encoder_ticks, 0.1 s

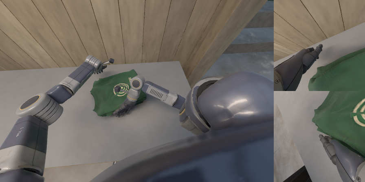R joints 64 32 -94 101 71 -93 44, 268 -50 100, -81 41 -41, 56 34 -76, 29, tips 56 104 74, 27 144 97, 5 153 102, -18 144 97, -40 123 85. L joints -7 69 -80 36 44 -55 50, 664 -43 88, -7 0 -100, -100 6 7, 0, tips 64 -96 79, 23 -80 105, 5 -84 111, -13 -78 106, -32 -69 91. Torso joints 641. Base. Head -28 58. Camera 95 -33 688, 46 -25 -85, -47 -88 0
2779,2418,978,3201,2854,993,2544,29,56,104,74,27,144,97,5,153,102,-18,144,97,-40,123,85,1966,2838,1142,2458,2551,1417,2619,0,64,-96,79,23,-80,105,5,-84,111,-13,-78,106,-32,-69,91,641,0,0,2048,1729,2709

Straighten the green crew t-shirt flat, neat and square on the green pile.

2774,2420,984,3199,2856,992,2544,29,56,104,74,26,143,96,4,153,102,-18,145,97,-40,123,85,1966,2838,1142,2457,2551,1417,2619,1,64,-96,79,23,-80,105,5,-84,111,-13,-78,106,-32,-69,91,641,0,0,2048,1730,2709
